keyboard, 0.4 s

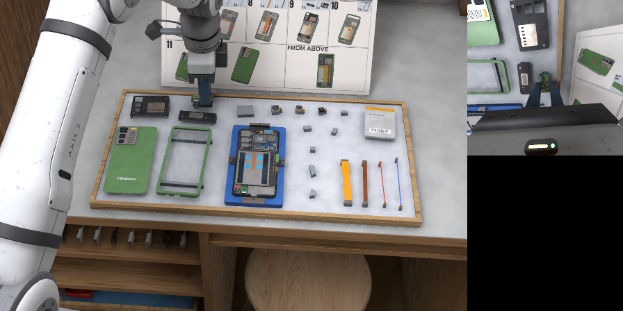R -65 869 1000, 1 100 0, 3 0 100, 18. Base. Camera 912, -1 72 69, 100 1 0

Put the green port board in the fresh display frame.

> d28 r20 s60 e1 x18
